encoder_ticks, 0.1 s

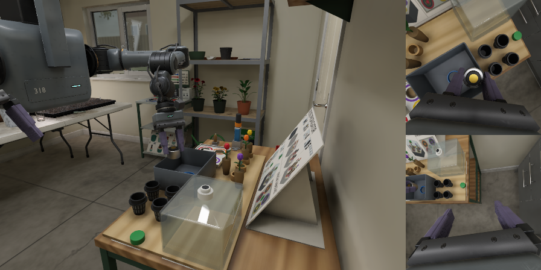R joints 34 94 -11 141 -75 7 -43, 383 -334 286, 44 21 -87, 16 -98 -15, 94. L joints 93 30 -96 109 -67 -12 -55, 502 46 155, 28 -25 -93, -66 -75 0, 42. Torso joints 550. Base. Camera 850 -554 436, -36 88 -32, 93 38 0
2440,3120,1922,3653,1192,2133,1554,94,3106,2393,961,3284,1281,1911,1427,42,550,0,0,2048

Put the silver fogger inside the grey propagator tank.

2440,3120,1923,3653,1191,2133,1554,94,3086,2471,951,3297,1304,1903,1373,33,550,0,0,2048
